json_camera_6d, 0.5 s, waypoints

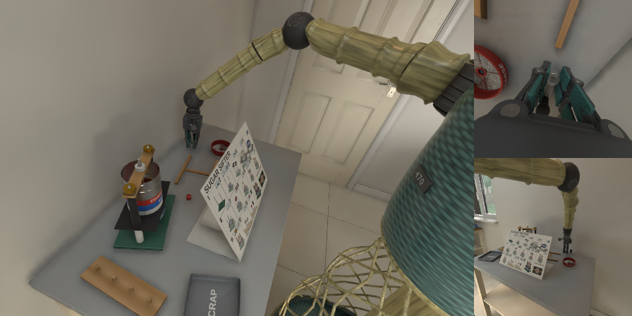R -219 -74 1142, -15 78 61, -98 -17 -2, 20. Base. Camera 720, 14 -78 -61
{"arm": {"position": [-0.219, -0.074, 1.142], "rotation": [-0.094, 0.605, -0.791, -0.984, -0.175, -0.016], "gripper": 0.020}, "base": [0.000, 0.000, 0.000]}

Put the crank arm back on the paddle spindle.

{"arm": {"position": [-0.222, -0.121, 0.964], "rotation": [-0.051, 0.609, -0.792, -0.989, -0.141, -0.044], "gripper": 0.000}, "base": [0.000, 0.000, 0.000]}
